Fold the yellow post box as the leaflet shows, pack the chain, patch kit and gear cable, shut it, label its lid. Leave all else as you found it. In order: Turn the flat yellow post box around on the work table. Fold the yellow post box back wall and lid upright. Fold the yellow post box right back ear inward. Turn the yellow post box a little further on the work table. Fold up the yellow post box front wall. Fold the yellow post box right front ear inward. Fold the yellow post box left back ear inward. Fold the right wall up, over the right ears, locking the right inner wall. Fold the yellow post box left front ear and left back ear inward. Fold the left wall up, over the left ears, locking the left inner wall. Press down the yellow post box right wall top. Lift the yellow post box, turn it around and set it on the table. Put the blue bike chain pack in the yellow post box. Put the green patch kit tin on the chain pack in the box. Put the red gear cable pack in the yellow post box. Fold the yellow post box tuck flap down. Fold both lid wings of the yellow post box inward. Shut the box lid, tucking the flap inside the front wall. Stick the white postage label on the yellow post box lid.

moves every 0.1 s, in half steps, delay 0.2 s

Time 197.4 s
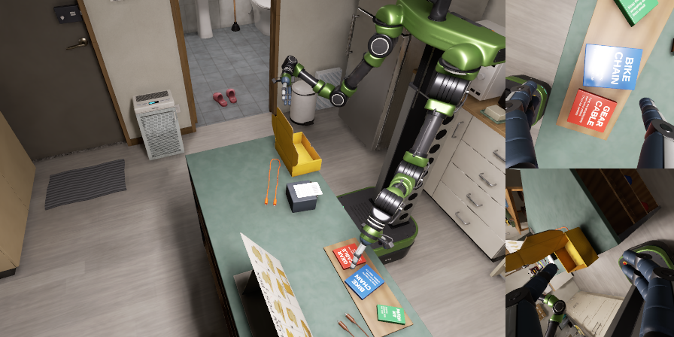C544 R544767656494572431527568568095t500443646i512556647m488556647e622767664 L606785420509599487418500443126t500582642i512419643m488420643e663761500

B506513499
hold
hold
hold
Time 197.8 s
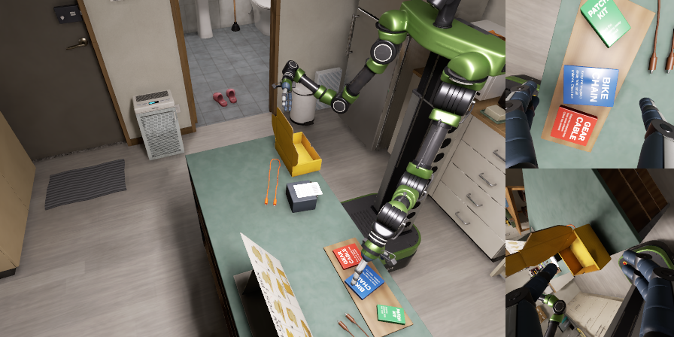C544 R543766646494572431527568568095t500443646i512556647m488556647e622767656 L604785411509599488417500444126t500582642i512419643m488420643e662762493

hold
hold
hold
hold
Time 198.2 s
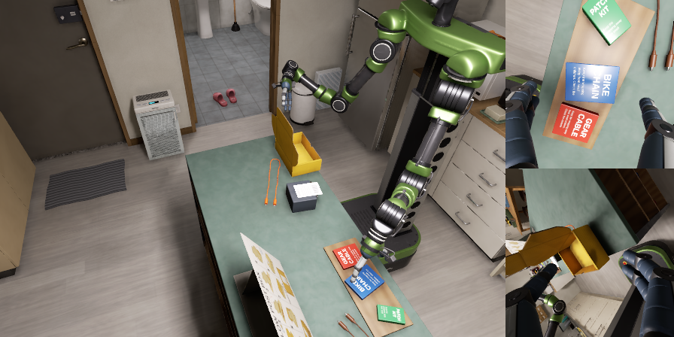C544 R543767647494572430527568568095t500443646i512556647m488556647e622767657 L604784412509599487417500444126t500582642i512419643m488420643e662761493

hold
hold
hold
hold
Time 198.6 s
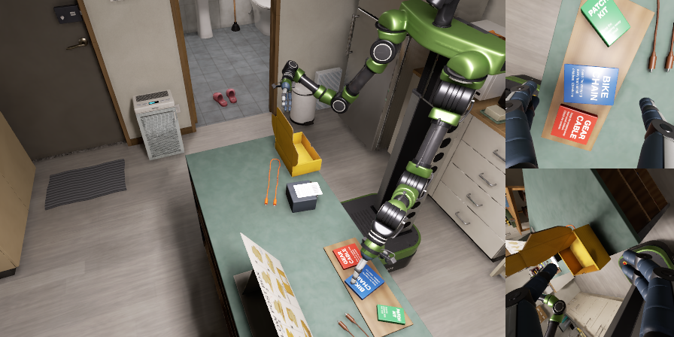C544 R543767647494572430527568568095t500443646i512556647m488556647e622767656 L604784411509599487417500444126t500582642i512419643m488420643e662761493

L501516497
L498534494
L498554494500498500500
L497564492
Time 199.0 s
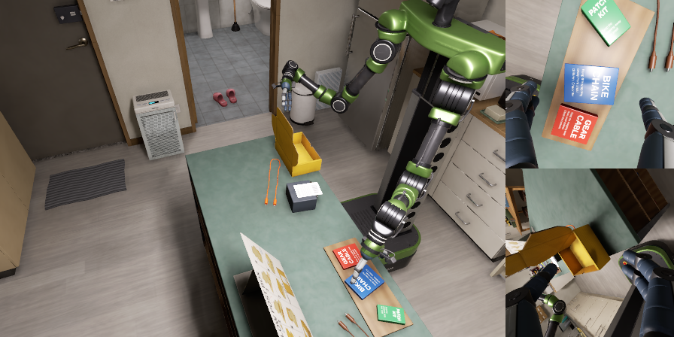C544 R543767647494572430527568568095t500443646i512556647m488556647e622767657 L604787411509599487417500444126t500582642i512419643m488420643e662762493

L498564494
L500556496
L502548499
L503542501
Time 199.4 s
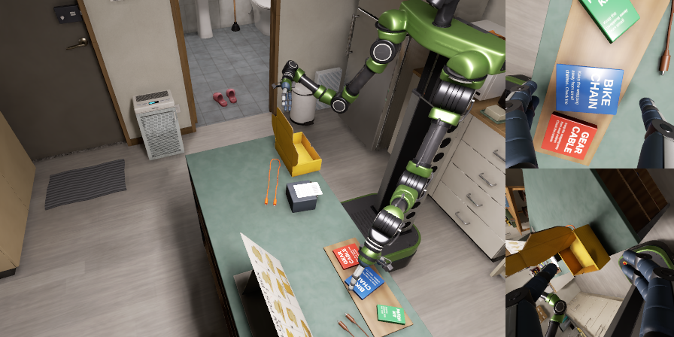C544 R543767647494572430527568568095t500443646i512556647m488556647e622767657 L603796410509599488418500443126t500582642i512419643m488420643e663762494

L503528501
hold
hold
hold
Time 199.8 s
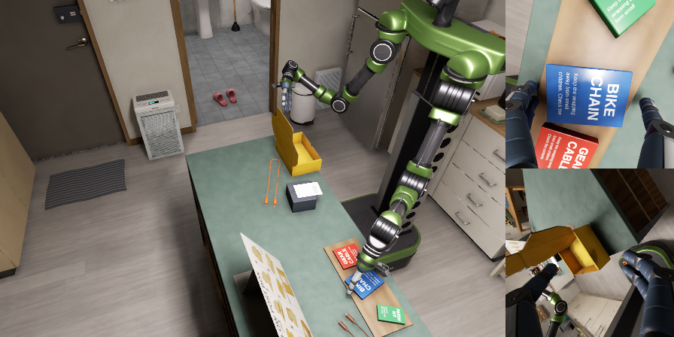C544 R543767647494572430527568568095t500443646i512556647m488556647e622767657 L603803410509599488418500443126t500582642i512419643m488420643e664763495

Lt500496502i500504502m500504502
Lt500496503i500505503m500505503
Lt500496503
Lt500496502i500504502m500504502
Lt500492501i500505501m500505501
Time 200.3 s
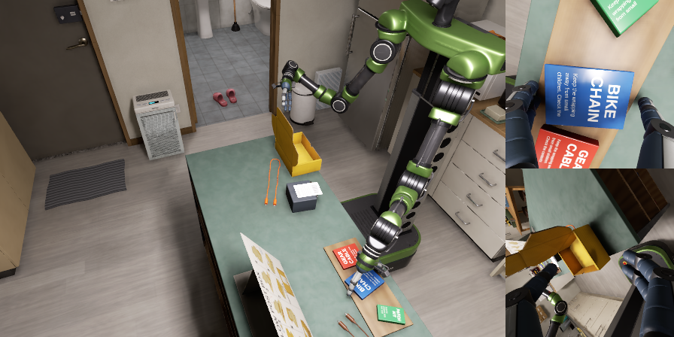C544 R543767647494572430527568568095t500443646i512556647m488556647e622767657 L603803410509599487418500443126t500579644i512423645m488423645e664763495

Lt500493501i500505501m500505501
Lt500494500i500506500m500506500
Lt500495500i500506500m500505500
Lt500495500i500503500m500501500
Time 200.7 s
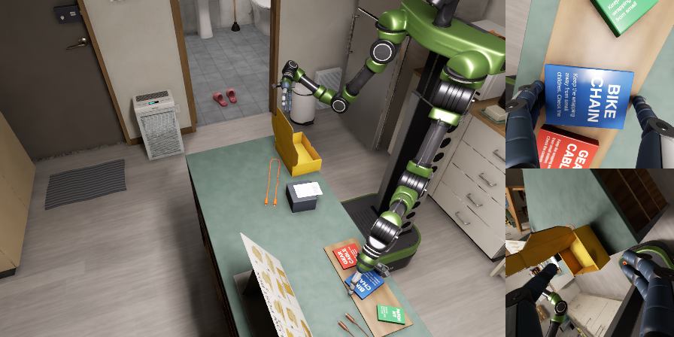C544 R543767647494572430527568568095t500443646i512556647m488556647e622767657 L603803410509599487418500443125t500571646i512429646m488429647e664763495

Lt500495500i500499500m500499500
Lt500498501i500503501m500503501
Lt500495502i500508502m500507502
Lt500492502i500512502m500511502
Lt500490502i500511502
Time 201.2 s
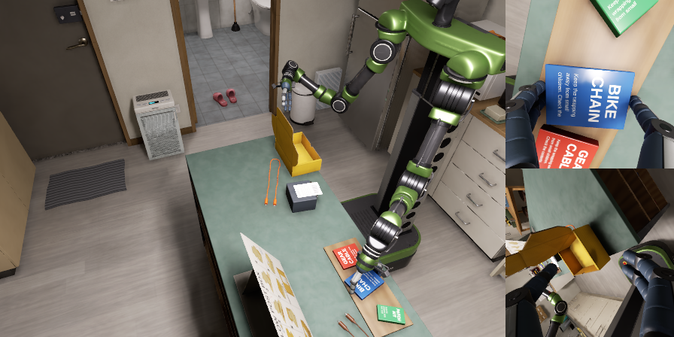C544 R543767647494572430527568568095t500443646i512556647m488556647e622767657 L603803410509599487418500443117t500566646i512432646m488432647e664763495

Lt500489502m500508502
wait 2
L503476501
L501450504
L497416514500506500500
L492402537500514500500
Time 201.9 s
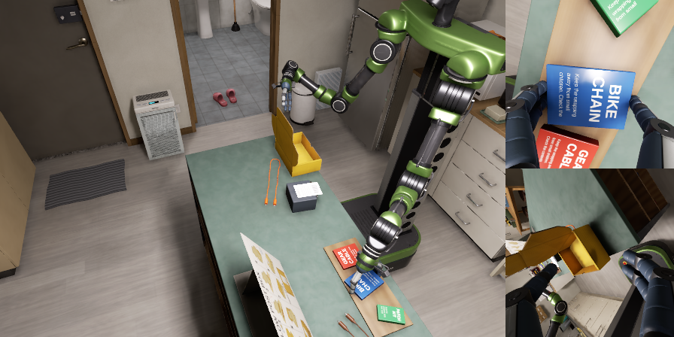C544 R543767647494572430527568568095t500443646i512556647m488556647e622767657 L604802410509599487418500443115t500565646i512434646m488433647e664763495

L484416578500532500500
L477444617500548500500
L470468645500560500500
L468480655500564500500
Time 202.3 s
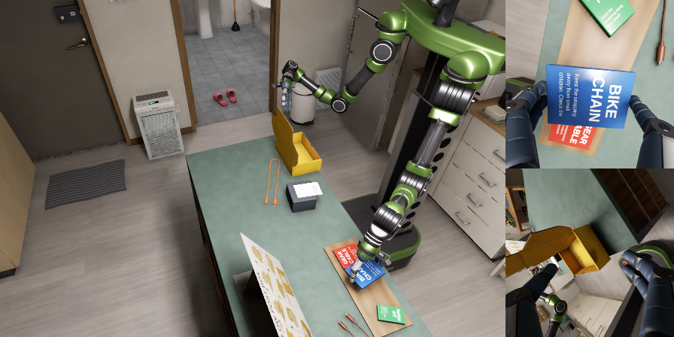C544 R543767647494572431527568568095t500443646i512556647m488556647e622767657 L601787421507599486410500456115t500565646i512434646m488433647e664764498

L467484659502566499500
L469486659502566499500
L469486659502566499500
L468486657502566499500
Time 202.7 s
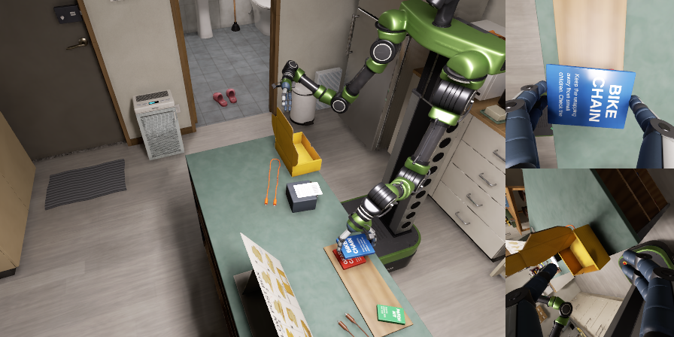C544 R543767647494572430527568568095t500443646i512556647m488556647e622767657 L596784444502599484401500489115t500565646i512434646m488433647e667769510

L466486657503566501500
L466486657503566501500
L467486659503568501500
L466486657502568499500
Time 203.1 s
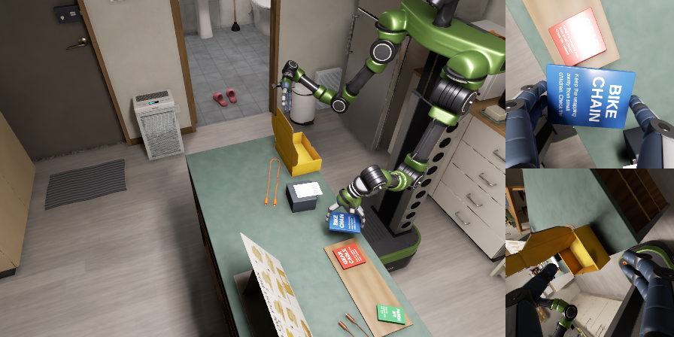C544 R543767647494572430527568568095t500443646i512556647m488556647e622767657 L590782471496599484404500527115t500565646i512434646m488433647e670772518

L466486657502566499500
L466488657502566499500
L466486657502566499500
L466486657502566499500
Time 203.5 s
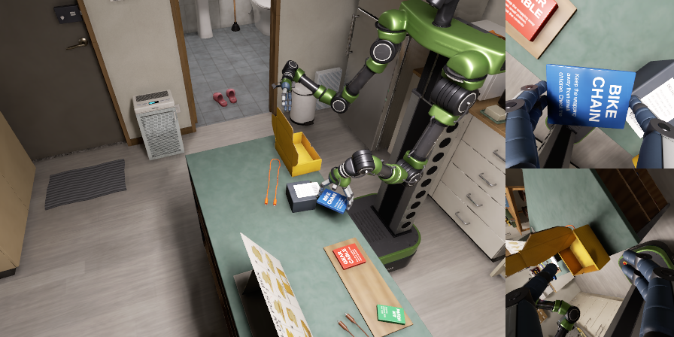C544 R543767647494572430527568568095t500443646i512556647m488556647e622767657 L583780498490599487422501562115t500565646i512434646m488433647e669772523

L466486655504562499500
L465488654504556500500
L464490652503544501500
L462492651503532501500
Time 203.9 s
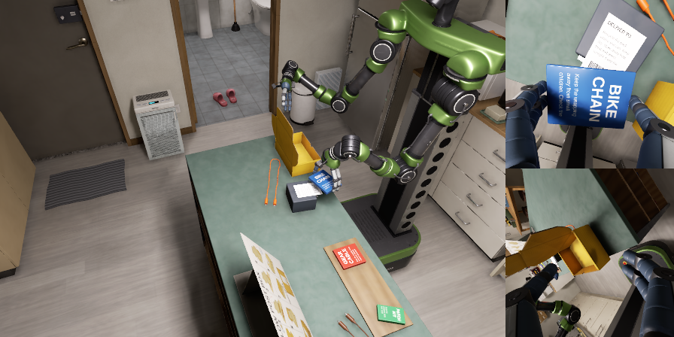C544 R543767647494572430527568568095t500443646i512556647m488556647e622767657 L577778524487599491450501587115t500565646i512434646m488433647e663771528

L458496647502518499500
L457498644
L456498642
L456500640
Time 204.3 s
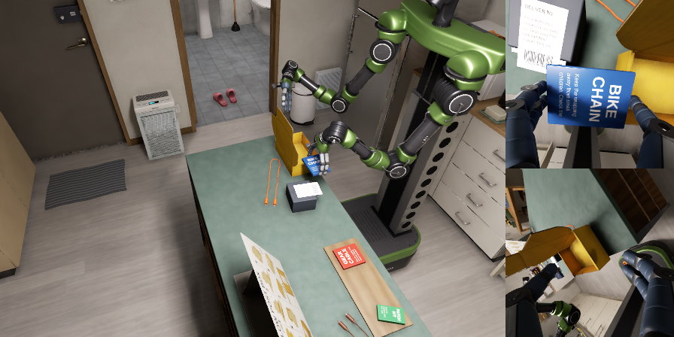C544 R543767647494572430527568568095t500443646i512556647m488556647e622767657 L569777553486599494467501594115t500565646i512434646m488433647e655768535

L458506635
L463520625
L471542600
L478564574
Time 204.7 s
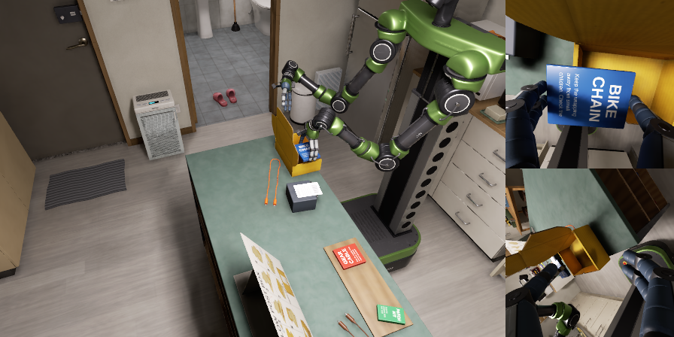C544 R543767647494572430527568568095t500443646i512556647m488556647e622767656 L562778574486599494467501594115t500565646i512434646m488433647e648764543

L485578546
L490584525
L496582512
L498576507
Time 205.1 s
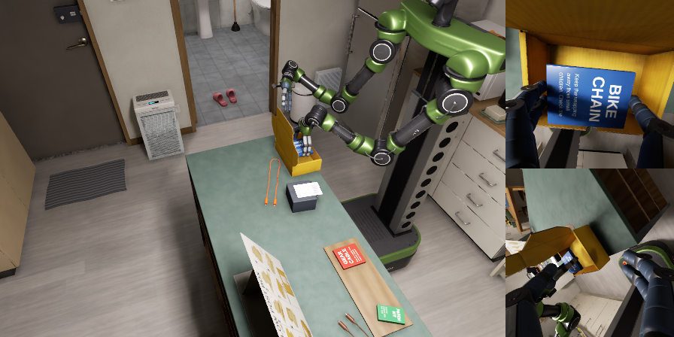C544 R543767647494572430527568568095t500443646i512556647m488556647e622767656 L558789587486599494467501594115t500565646i512434646m488433647e649764547

L501562504501500502500
L503546501
L502526499
hold
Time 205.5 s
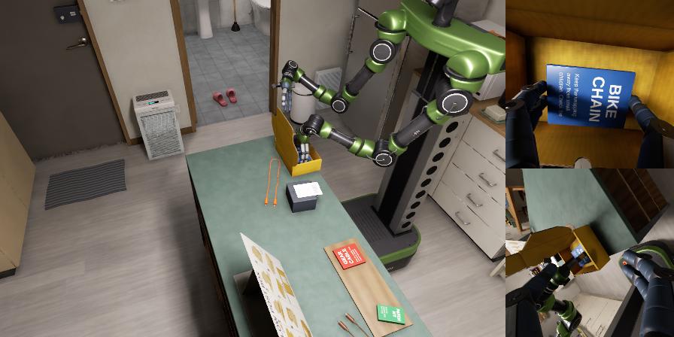C544 R543767647494572430527568568095t500443646i512556647m488556647e622767656 L557802588486599495467500594115t500565646i512434646m488433647e651765546

L502500499
hold
hold
L502500499t500495501i500505501m500503500
Lt500499500i500500501m500500501
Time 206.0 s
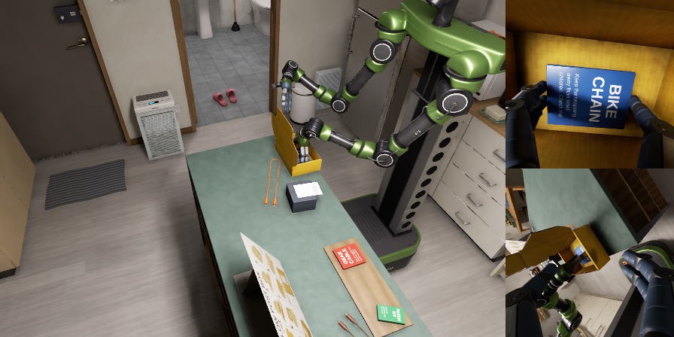C544 R543767647494572430527568568095t500443646i512556647m488556647e622767656 L557804589486599495467500594116t500566646i512433646m488433647e651765546

Lt500502500i500499500m500499500
Lt500503500i500498500m500498500
Lt500504500i500497500m500497500
Lt500508500i500493500m500492499
hold
Lm500496499
Lm500501500
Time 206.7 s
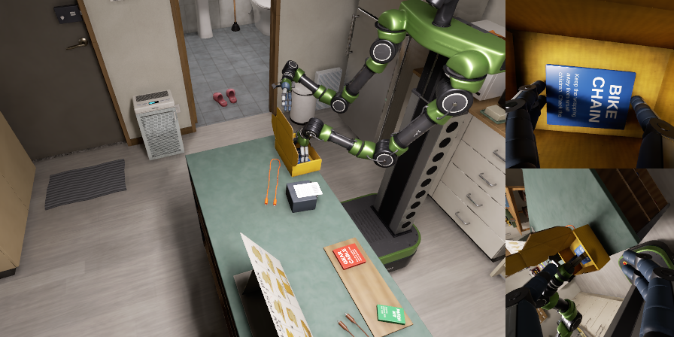C544 R543767647494572430527568568095t500443646i512556647m488556647e622767656 L557805589486599495467500594126t500574646i512426646m488425646e651765546

hold
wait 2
L504486499
L504462499
L502430499
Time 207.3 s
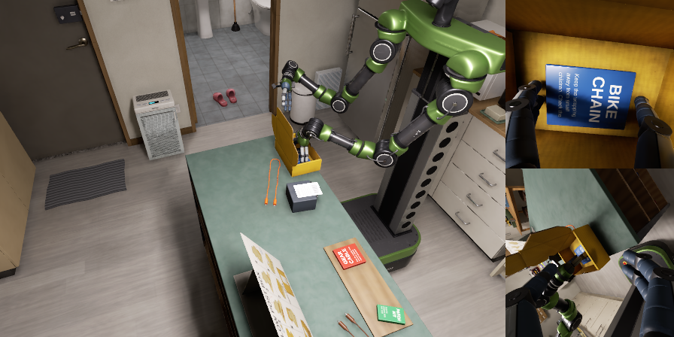C544 R543767647494572430527568568095t500443646i512556647m488556647e622767656 L557804589486599495467500594126t500576645i512424646m488425646e651765546

L502402499
L505384490
L509380473
L518398440500496500500
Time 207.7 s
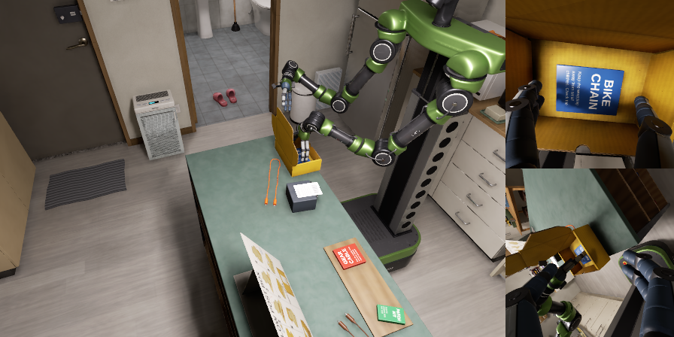C544 R543767647494572430527568568095t500443646i512556647m488556647e622767656 L557790588485599495467500594126t500576645i512424646m488425646e648764547

L531434399500494500500
L542468365499492498500
L548486348499492498500
L549494343499490498500
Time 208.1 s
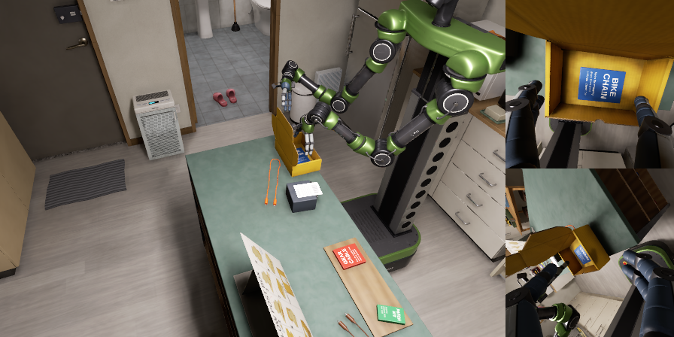C544 R543767647494572430527568568095t500443646i512556647m488556647e622767656 L562776571485599495464500593126t500576645i512424646m488425646e649765542

L549496343500490500500
L547498344500490500500
L547498344498488501500
L547500344497484499500
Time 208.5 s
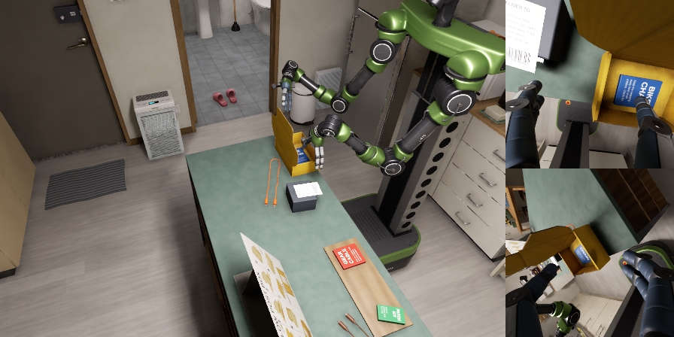C544 R543767647494572430527568568095t500443646i512556647m488556647e622767656 L569776547485599494459499591126t500576645i512424646m488425646e657769533

L549502343497482499500
L547504344499480498500
L547506344499476498500
L545508345500474500500
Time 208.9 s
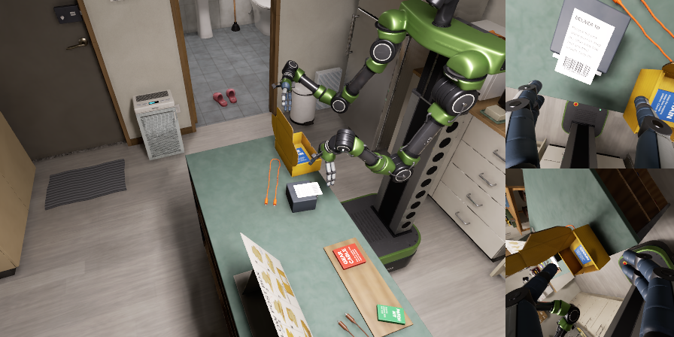C544 R543767647494572430527568568095t500443646i512556647m488556647e622767657 L577776521486599493451500587126t500576645i512424646m488425646e662770525

L547508344498474501500
L547508344498474501500
L547508344497474499500
L545508345499472498500
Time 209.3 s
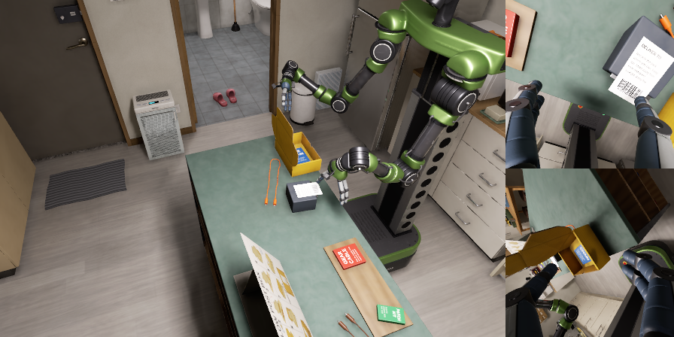C544 R543767647494572430527568568095t500443646i512556647m488556647e622767657 L585777494487599491438499578126t500576645i512424646m488425646e666771519

L545508345499472498500
L545508345498474501500
L545508345498474501500
L547508344498474501500
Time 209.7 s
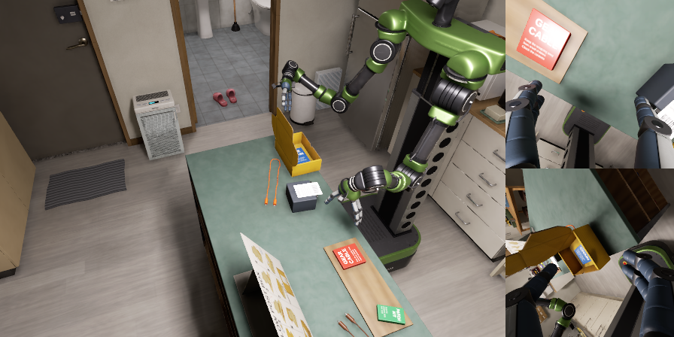C544 R543767647494572430527568568095t500443646i512556647m488556647e622767657 L592779467490599489426499567126t500576645i512424646m488425646e666769510

L545508345497472499500
L545508345497472499500
L545508345497474499500
L546508347498474501500
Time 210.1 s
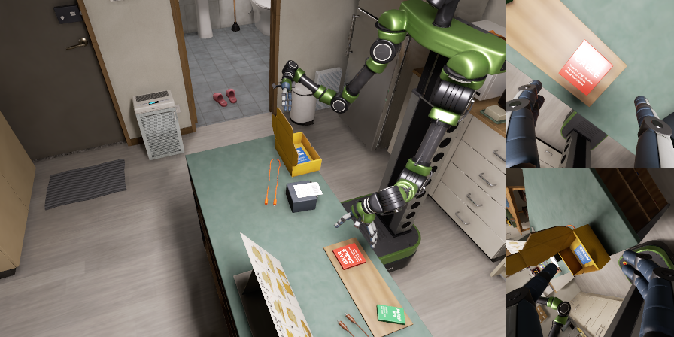C544 R543767647494572430527568568095t500443646i512556647m488556647e622767657 L600781440492599488416500555126t500576645i512424646m488425646e666765499

L546508347498474501500
L546508347498474501500
L545508345498474501500
L544506347498474501500
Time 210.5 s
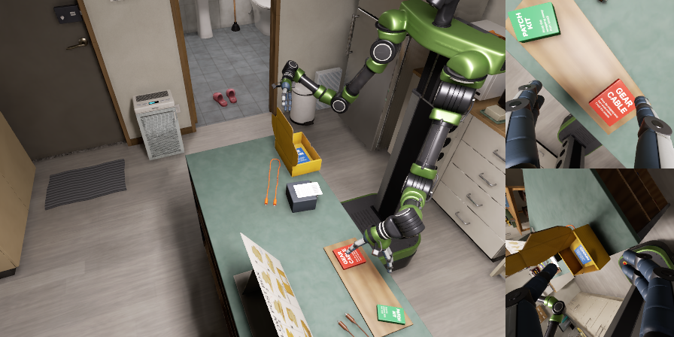C544 R543767647494572430527568568095t500443646i512556647m488556647e622767657 L607782413494599487409500541126t500576645i512424646m488425646e665758485

L543506352498474501500
L538504371497476499500
L532504396497480499500
L521502430
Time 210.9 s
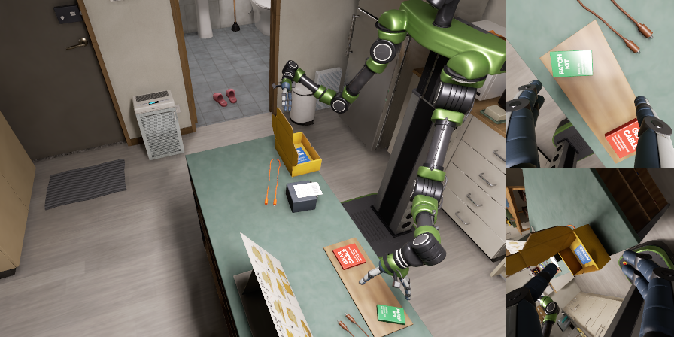C544 R543767647494572430527568568095t500443646i512556647m488556647e622767657 L615784388496599486404500527126t500576645i512424646m488425646e666746469

L510500464498494501500
hold
hold
L501498502
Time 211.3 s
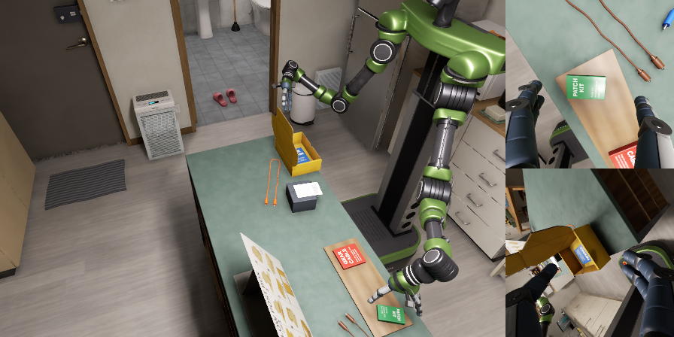C544 R543767647494572430527568568095t500443646i512556647m488556647e622767657 L617784378497599485402500522126t500576645i512424646m488425646e666740463

hold
L503500501t500495500i500506501m500506501
L503514503500498500500t500494500m500507501
L507532506500494500500i500505500
L509552507500492500500t500496500i500504500m500504500
L508562505500492500500t500497500i500503500
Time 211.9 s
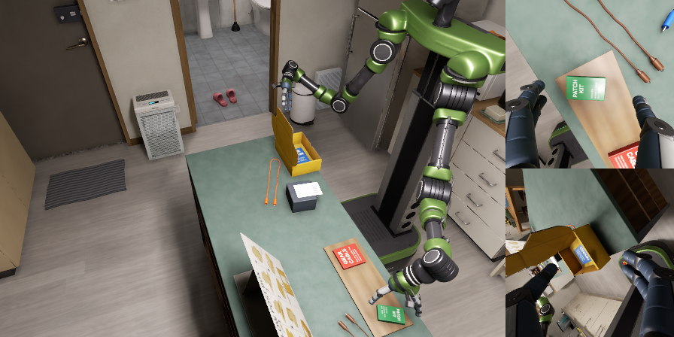C544 R543767647494572430527568568095t500443646i512556647m488556647e622767657 L618786378497599485402500521124t500571646i512430647m488431647e666741464

L508562504t500496501m500502500
L506556504t500499500m500500499
L503548503t500497500i500501500m500502500
L501540504t500500499m500499500
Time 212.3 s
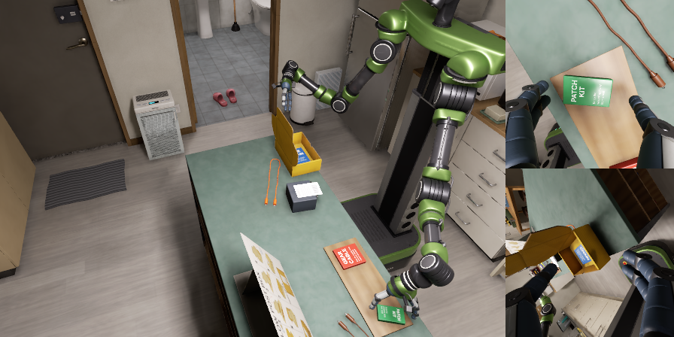C544 R543767647494572430527568568095t500443646i512556647m488556647e622767657 L619796379498599485401500517116t500567646i512433647m488435647e667743466

L501526502i500500499m500499500
hold
Lt500501500
L503498501
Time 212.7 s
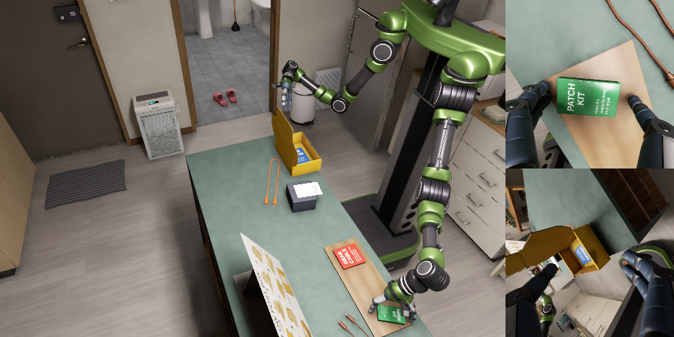C544 R543767647494572430527568568095t500443646i512556647m488556647e622767657 L619803379498599485401500517115t500567645i512434647m488434647e667743466

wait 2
Lt500495500i500506500m500505500
hold
Lt500495500i500506500m500505500
Lt500495500i500506500m500505500
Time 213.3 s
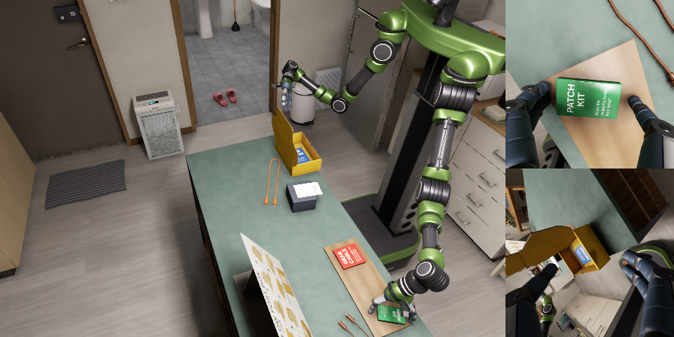C544 R543767647494572430527568568095t500443646i512556647m488556647e622767657 L619803379498599485401500517109t500563645i512438646m488438647e667743466

Lt500495500i500506500m500505500
Lt500495500i500506500m500505500
Lt500495500i500506500m500505500
Lt500495500i500506500m500506500
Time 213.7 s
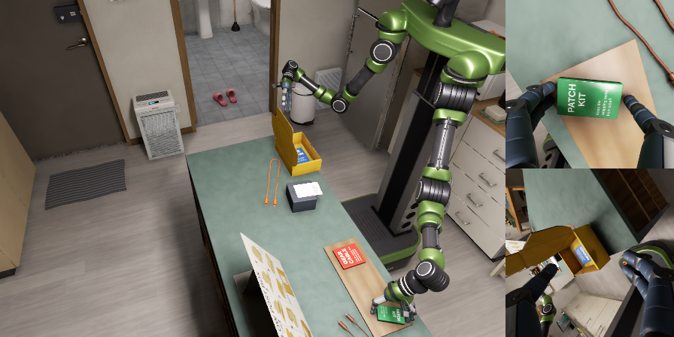C544 R543767647494572430527568568095t500443646i512556647m488556647e622767657 L619803379498599485401500517098t500558645i512445646m488441646e667743466

Lt500495500i500506500m500506500
Lt500495500i500506500m500506500
Lt500500501i500501500m500507500
hold
Lm500507501
